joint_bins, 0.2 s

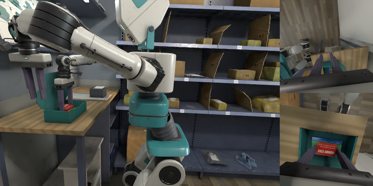R joints 101 14 -101 77 -77 85 -120, 513 -46 58, 0 0 -100, -1 100 0, 83. L joints 119 42 -105 89 116 -91 -45, 486 207 181, 0 -12 -99, 100 0 0, 30. Torso joints 310. Base. Camera 60 782 339, 4 -98 -21, -100 -4 4

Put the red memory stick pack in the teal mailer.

124 128 126 128 125 124 130 192 128 128 128 128 128 128 128 59 128 128 128 128
